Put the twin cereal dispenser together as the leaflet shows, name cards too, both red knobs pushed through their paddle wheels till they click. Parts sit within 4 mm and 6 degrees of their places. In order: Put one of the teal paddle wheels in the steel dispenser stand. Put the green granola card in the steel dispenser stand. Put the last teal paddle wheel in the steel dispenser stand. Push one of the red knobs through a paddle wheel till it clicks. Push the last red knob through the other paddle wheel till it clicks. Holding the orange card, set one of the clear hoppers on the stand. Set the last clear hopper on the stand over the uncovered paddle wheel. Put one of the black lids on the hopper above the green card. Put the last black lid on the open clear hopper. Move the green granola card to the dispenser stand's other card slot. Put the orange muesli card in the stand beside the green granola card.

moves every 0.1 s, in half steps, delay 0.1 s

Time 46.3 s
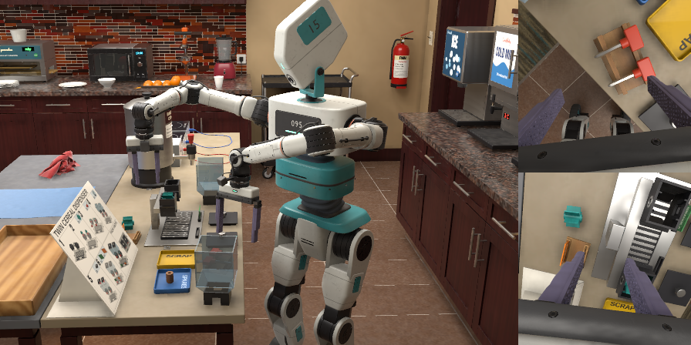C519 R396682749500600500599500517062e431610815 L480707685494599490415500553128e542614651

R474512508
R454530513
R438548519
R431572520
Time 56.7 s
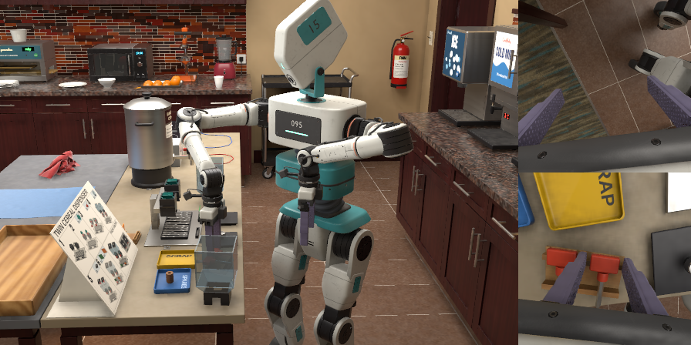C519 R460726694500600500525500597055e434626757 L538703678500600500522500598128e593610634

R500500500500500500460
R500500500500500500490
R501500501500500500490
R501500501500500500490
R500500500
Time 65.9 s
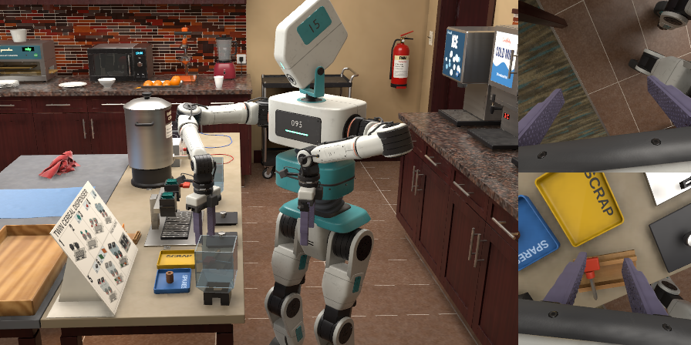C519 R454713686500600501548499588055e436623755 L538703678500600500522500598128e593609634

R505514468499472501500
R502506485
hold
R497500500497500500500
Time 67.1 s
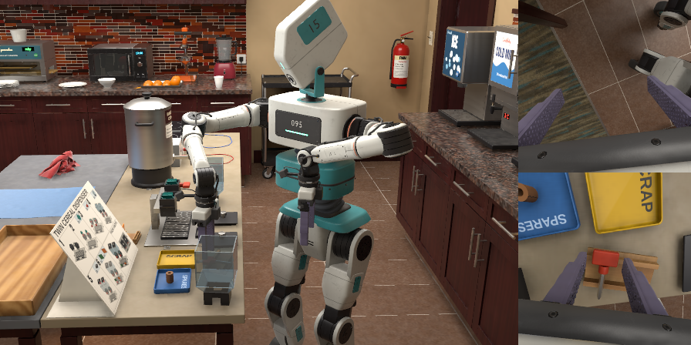C519 R456721678500600500525500597055e440629747 L538703678500600500522500598128e593610634

R499520501
R500510500
hold
R500500500
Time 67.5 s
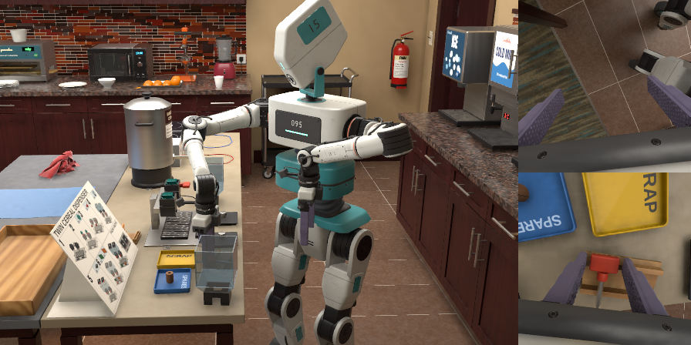C519 R456726678500600500525500597055e441631747 L538703678500600500522500598128e593610634

hold
R500500500500502500460
R500500500500502500460
R500500500500500500460
hold
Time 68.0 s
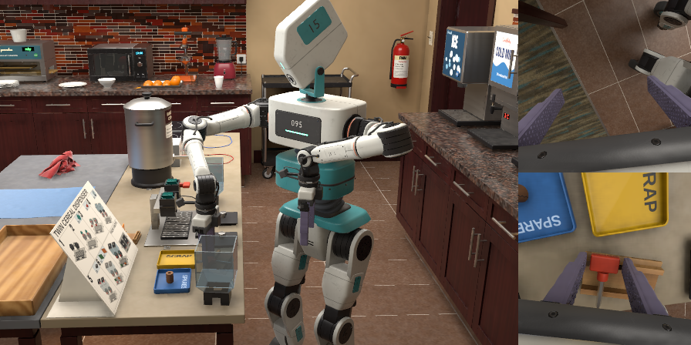C519 R456726678500600500526500597055e441631747 L538703678500600500522500598128e593610634

R500500500500500500460
R500500500500500500490
R500500500501500499490
R500500500501500499490
R500500500500500500500
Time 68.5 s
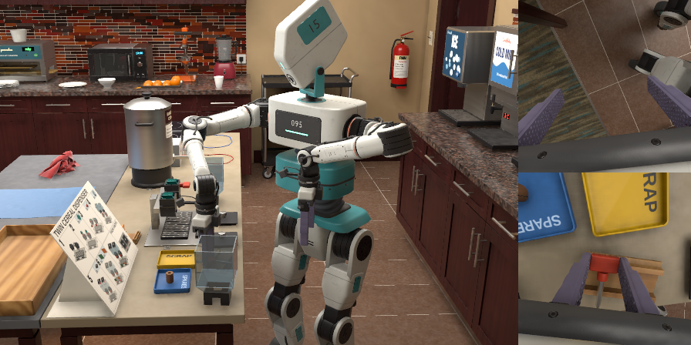C519 R456726678500600500526500597043e441632747 L538703678500600500522500598128e593610634

hold
hold
hold
hold
R500490500
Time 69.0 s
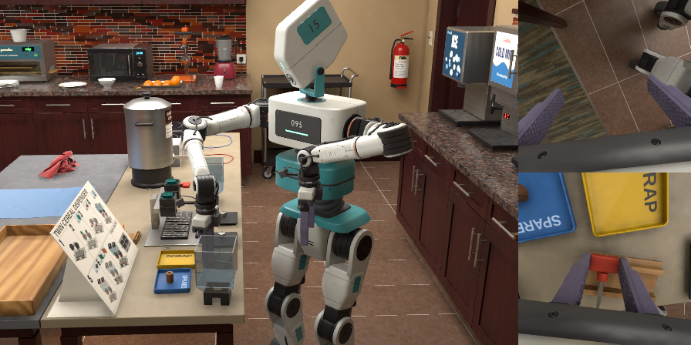C519 R456726678500600500526500597043e441632747 L538703678500600500522500598128e593610634

R501480501
R500466506500506500500
R497456514500518500500
R495454527500536500500
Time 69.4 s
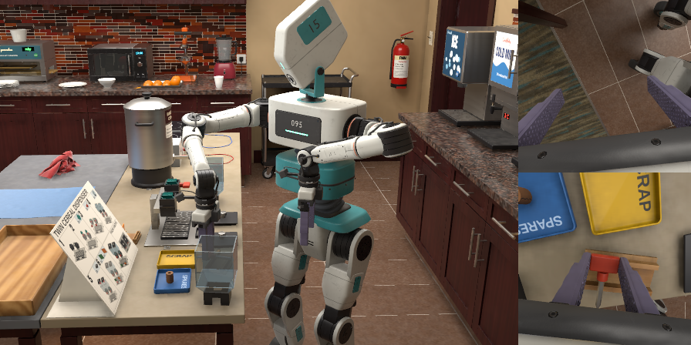C519 R456720679500600500529500596043e440629748 L538703678500600500522500598128e593610634

R492458538501552499500
R490468551501566499500e476468544
R489476559500578500500
R489478562500584500500
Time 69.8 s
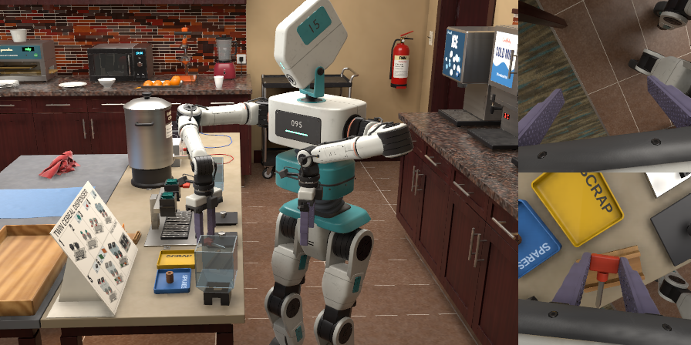C519 R454712689500600500567500574043e435622756 L538703678500600500522500598128e593610634

R487480562501584499500
R487480562501582499500
R487480562501582499500
R487478562501584499500e488478558
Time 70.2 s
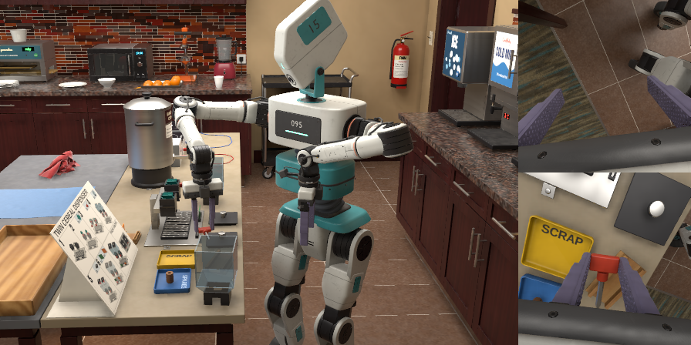C519 R451707702500600499598500520043e430618769 L538703678500600500522500598128e593610634

R488478563503584500500
R489478562501584501500
R488480560500584500500
R488478560501582499500
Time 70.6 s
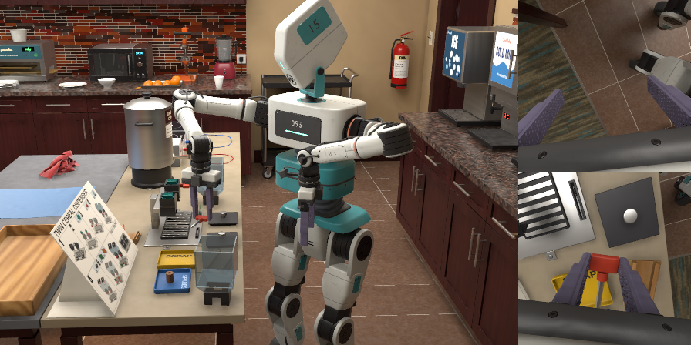C519 R449703716500600499591500458043e427614784 L538703678500600500522500598128e593610634

R487478562501582499500e502490564
R487480562500584500500e506488565
R488480560500582500500e508498567
R488480555503574500500
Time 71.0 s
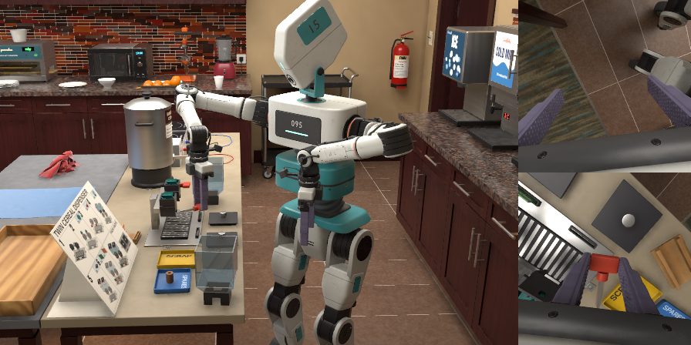C519 R446698730500600499548499412043e428612799 L538703678500600500522500598128e593610634

R490484548503564500500
R493490534501546499500
R496494520500528500500
R500496508
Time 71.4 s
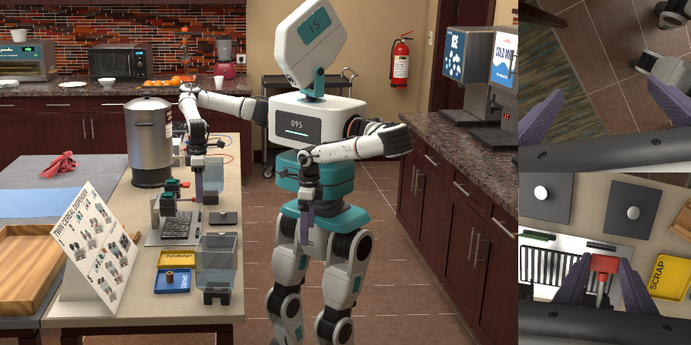C519 R444695739500600499507499400043e430613811 L538703678500600500522500598128e593610634

hold
hold
hold
R494502500501500499500
R486504500
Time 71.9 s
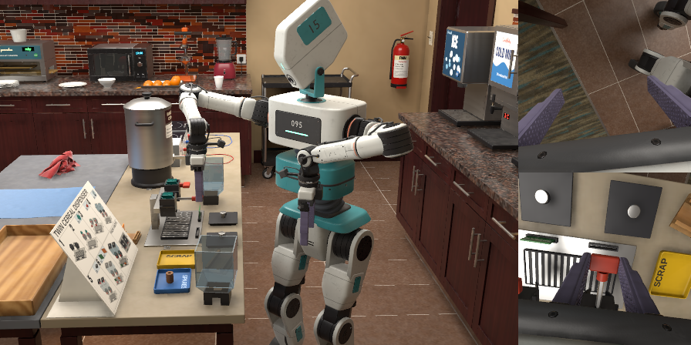C519 R444694740500600499505499400043e430614813 L538703678500600500522500598128e593610634

R475504499
R465502497
R459500497
R456500497
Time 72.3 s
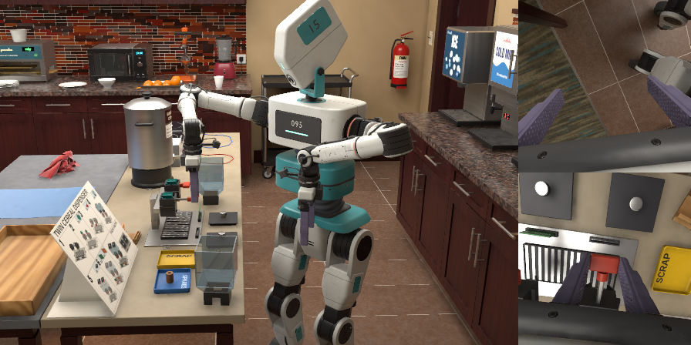C519 R439695739500600500505500400043e430614813 L538703678500600500522500598128e593610634

R459500497
R463500499
R468500497
R472500499
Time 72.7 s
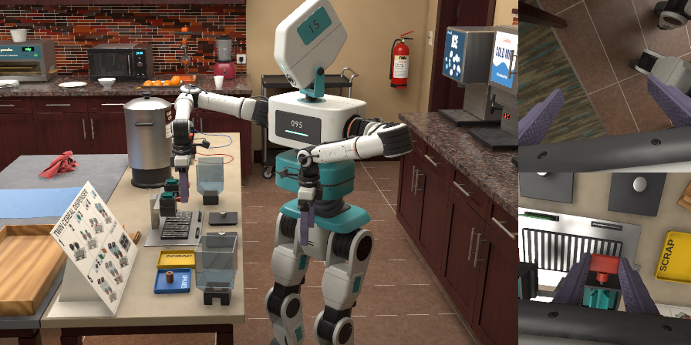C519 R430695739501600500505500400043e430615813 L538703678500600500522500598128e593610634

R465502497
R462502497
hold
R463502496500502508500
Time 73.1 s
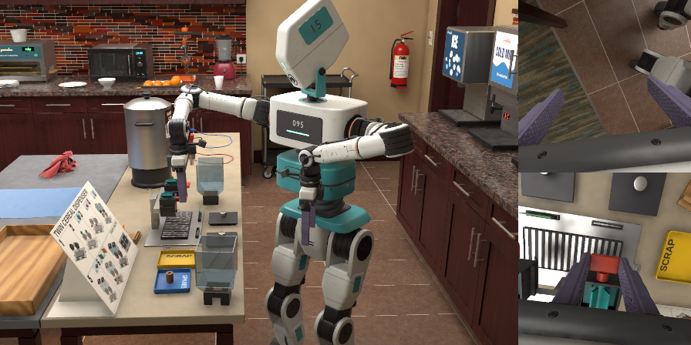C519 R430695739504600501505500400043e430615813 L539702678500600500522500598128e593610634

R473502498e501488499
R487502498e501490499
R497502500
R506502500
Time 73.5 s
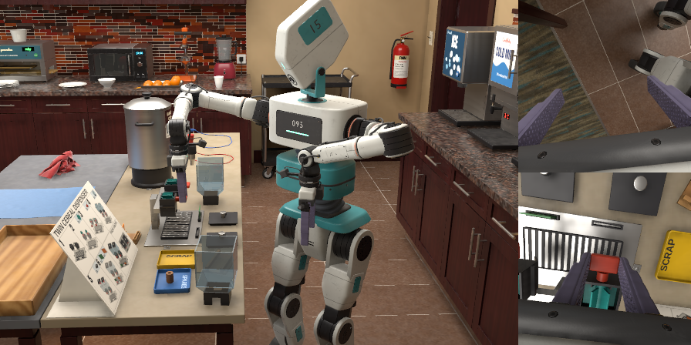C519 R430695739503600501505500400043e430614812 L538703678500600500522500598128e593610634

R507502499
hold
hold
R506502500500500503512
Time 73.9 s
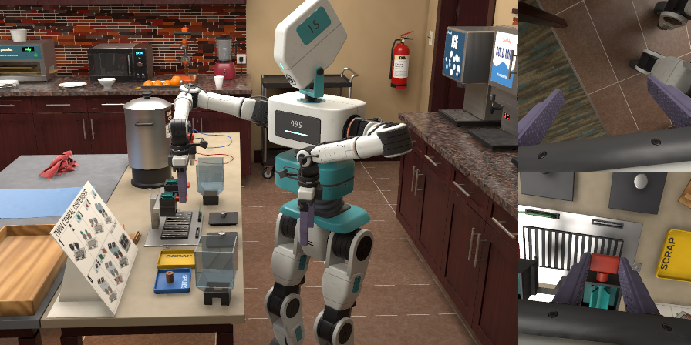C519 R430695739501600500505500400043e430614813 L538703678500600500522500598128e593610634

hold
hold
hold
hold
hold
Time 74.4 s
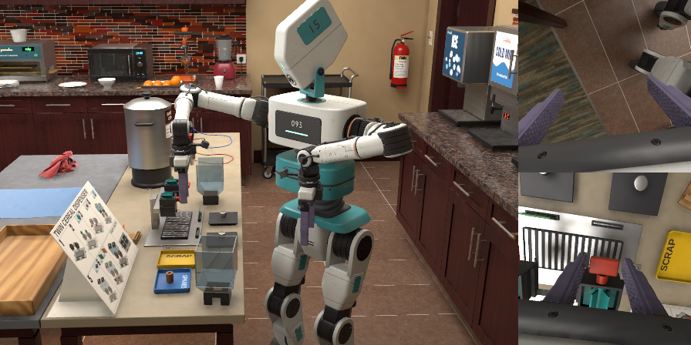C519 R431695739501600501505501400055e430614813 L538703678500600500522500598128e593610634

hold
hold
R501492499500502500529
R500480500500500500500
R497466500500494500500
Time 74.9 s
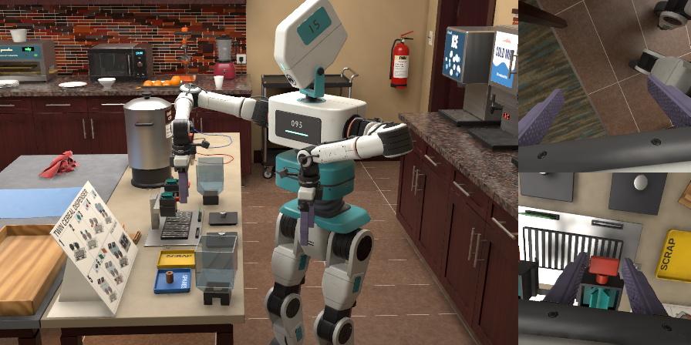C519 R430694739500600500504500400055e430614813 L538703678500600500522500598128e593610634

R490456498500486500500
R477454496500470497500
R465456495502452496500
R451464494502434496500
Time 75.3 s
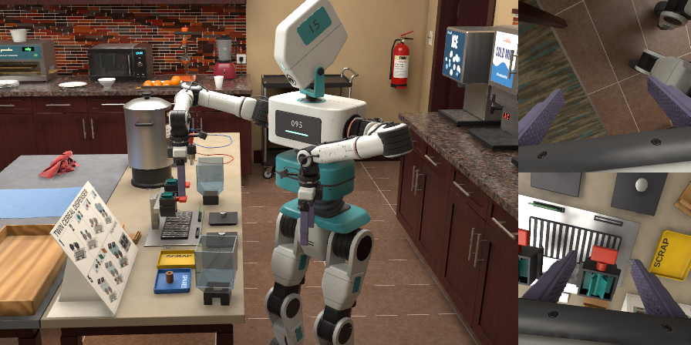C519 R428686738501600500516500401084e430612813 L538703678500600500522500598128e593610634

R442474494502422496500e497488476
R438486495504418496500
R435490492503418497500
R435500492503418497500
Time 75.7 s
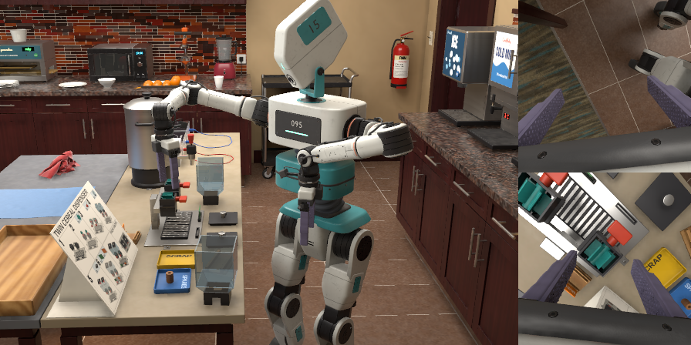C519 R416679737504600504566500425084e430610808 L538703678500600500522500598128e593610634

R434508493504418499500
R435518495506418500500
R438526492506418500500
R441534492506416500500e497508465
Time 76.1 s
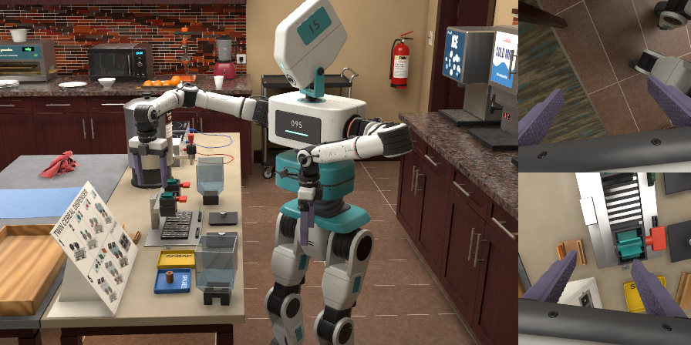C519 R401681736502600509597500477084e428611800 L538703678500600500522500598128e593610634

R444538492504416502500e497510470
R446544495504418504500e496516479
R451548494504418504500e496518481
R452550493504418504500
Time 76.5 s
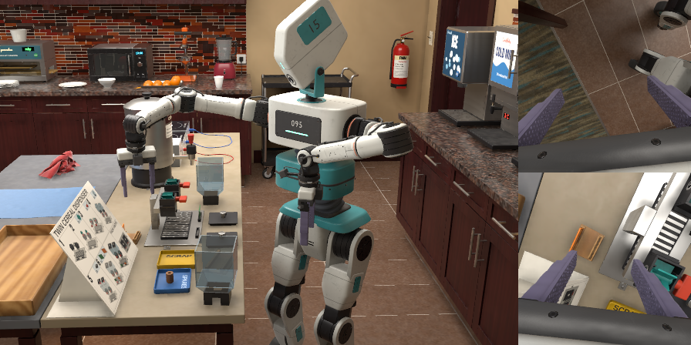C519 R389689735495599512592500539084e427614792 L538703678500600500522500598128e593610634

R455552493504418504500
R458556493504418504500
R462556492501418504500
R466550493500426506500
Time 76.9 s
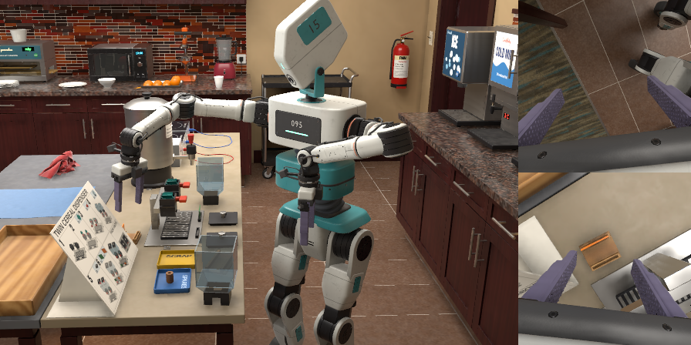C519 R379701733486599509552499586084e426619790 L538703678500600500522500598128e593610634

R472544493500438506500
R482530495501456504500
R489518497500472503500
R496508498
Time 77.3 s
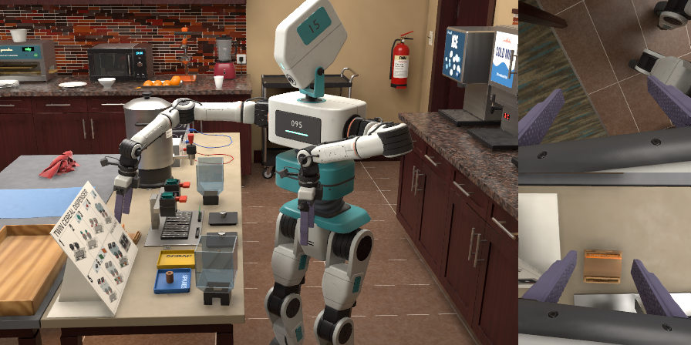C519 R373711732480598502507500600084e426624791 L538703678500600500522500598128e593610634

R499504501500496500500
R500500500
hold
hold
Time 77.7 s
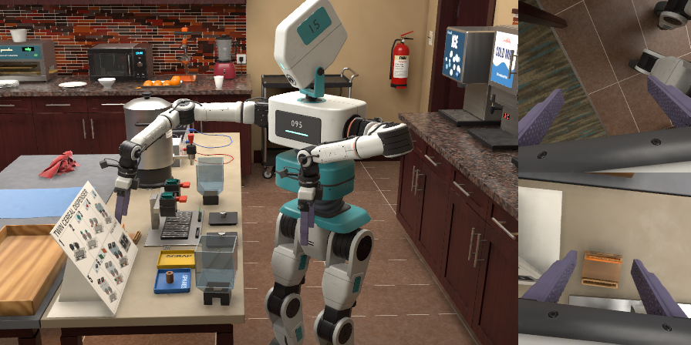C519 R372712732479598500501500600084e426625792 L538703678500600500522500598128e593610634

hold
R500508500
R500518500
R500532500
R500540500
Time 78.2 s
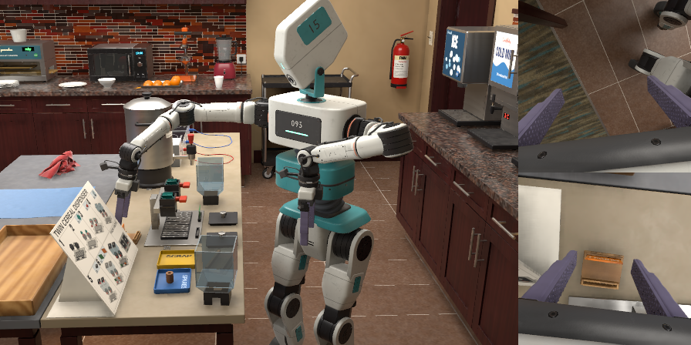C519 R372715731479598500501500600084e426626791 L538703678500600500522500598128e593610634

R500542503
R499536501
R500526500
R501516499
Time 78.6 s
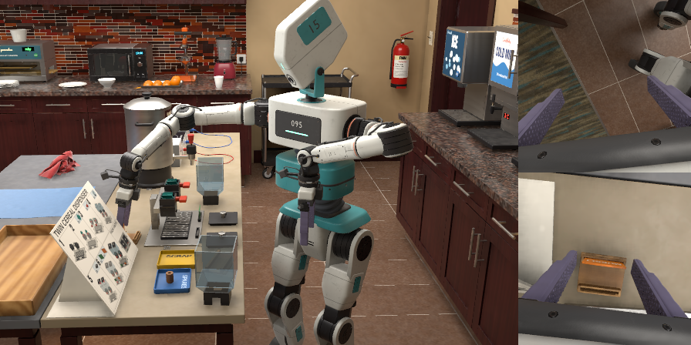C519 R372723732479598500501500600084e426630789 L538703678500600500522500598128e593610634

R500508500
hold
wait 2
R500500500500500500472
hold
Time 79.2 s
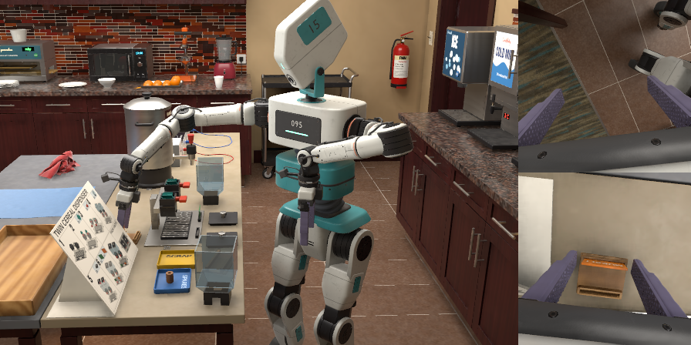C519 R372725732479598500501500600084e426631789 L538703678500600500522500598128e593610634

hold
hold
hold
hold
hold
R500500500500500500504
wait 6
R500494500 L499496484500502500500
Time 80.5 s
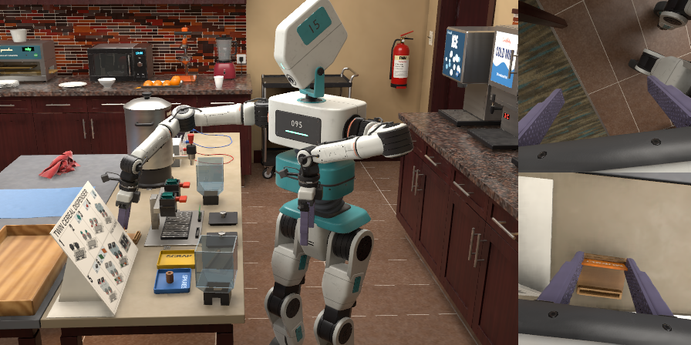C519 R372725732479598500501500600063e426631789 L538703678500600500522500598128e593610634

R500486500 L501490466500504500500
R500474500e500478506 L505480441501508501500
R501462499e500476508 L513472417500512500500
R507448496e498476513 L532462402500514500500
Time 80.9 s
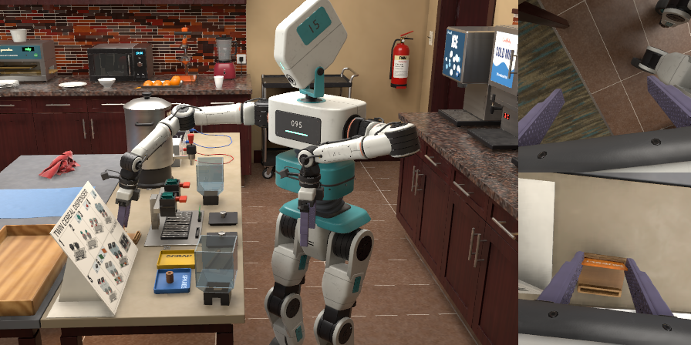C519 R372722732479598500501500600063e426629789 L538700671500600500526500597128e600610634

R514436495 L551454403500514500500
R524422491 L576452423499514501500
R536414486 L595454447497516500500
R546406485 L600460470499516499500
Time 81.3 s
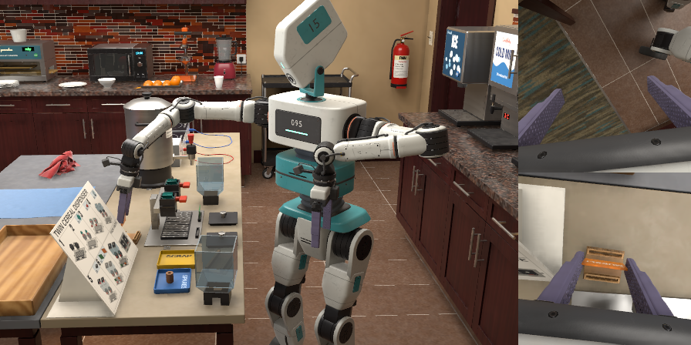C519 R375708730479598500501500600063e426622793 L549691651499600501535499594128e624613640

R552402482 L594466489499512499500
R554400479e508452506 L571478500497508497500
R554402479 L544488503497506497500
R547414480 L518494502
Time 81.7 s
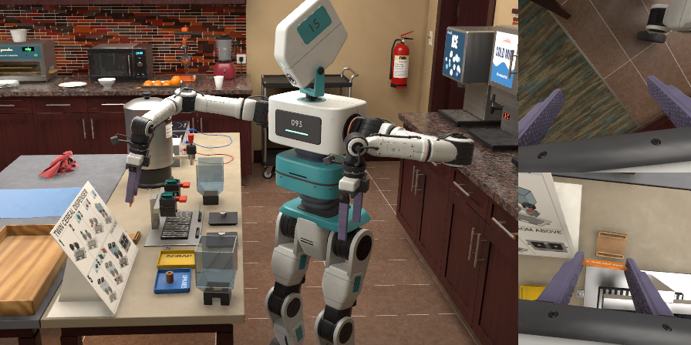C519 R386686726479598500501500600063e427613796 L568683647499600501544500590128e644624652

R539428486
R526450490 L500500500
R516472493
R507488496
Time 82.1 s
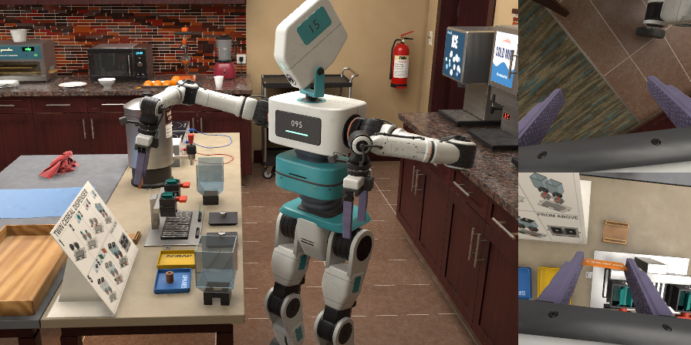C519 R395670723479598500501500600063e429607795 L571683647500600500545500589128e645626653

hold
hold
hold
B500500498
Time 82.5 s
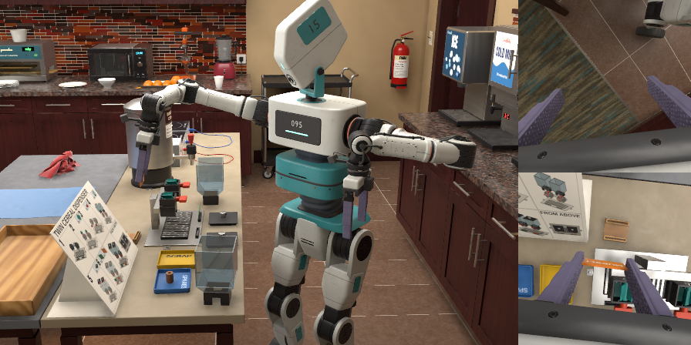C519 R396668722479598500501500600063e429606795 L571683647500600500545500589128e645626653

B500500492
B500500483
B500500475
R500500503 B500500466
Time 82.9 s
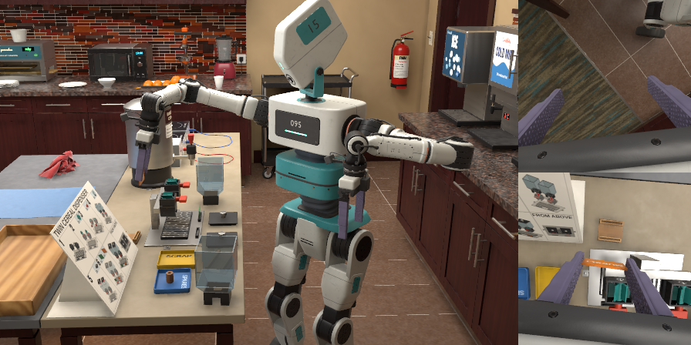C519 R394669728479598501504500600063e430606798 L567683647500600500548500588128e643626651

R500500503 B500500458
L497500500 B500500451
B500500445
B500500439
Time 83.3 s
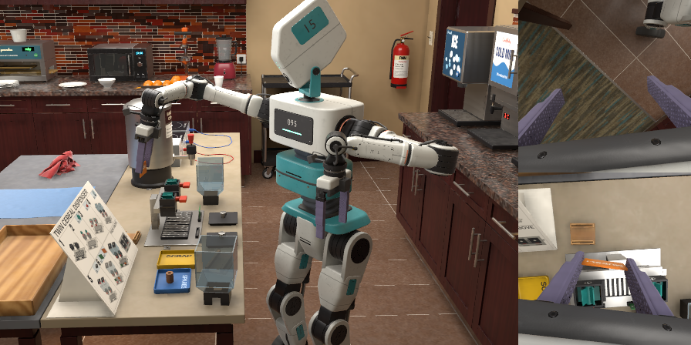C519 R392669751480598504518500598063e435606814 L551683646500600500560500580128e628625641

R500500503 B500500433
R500500503500502500500 B500500428
L500498500500502500500 B500500425
B500500423
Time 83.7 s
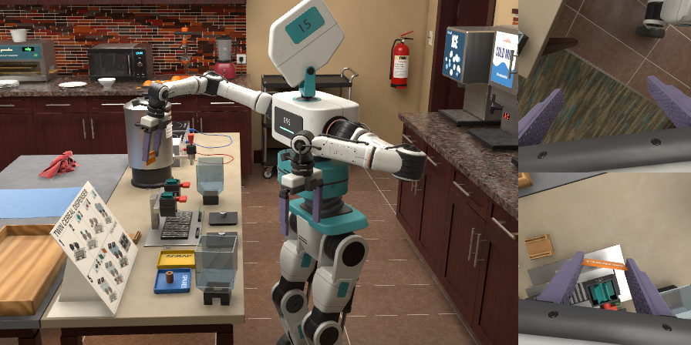C519 R393669786481598508539500592063e449606838 L527683650500600500575500566128e602625629

L500500500 B500500421
B500500420
B500500420
B500500421
